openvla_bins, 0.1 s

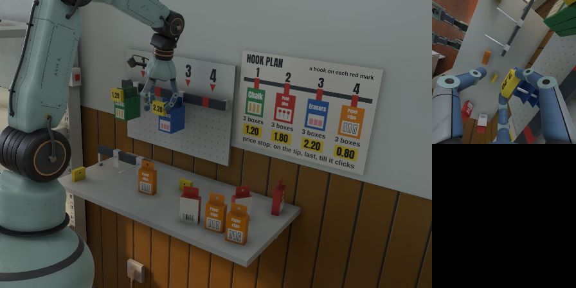R -185 -127 1329, -19 86 47, 54 -31 78, 56, tips 0 -43 146, 28 14 149, -30 15 149. Base. Camera 626, 6 -94 -34

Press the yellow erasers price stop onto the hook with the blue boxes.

128 126 129 122 129 124 73 128 128 128 128 128 128 128 128 128 128 128 128
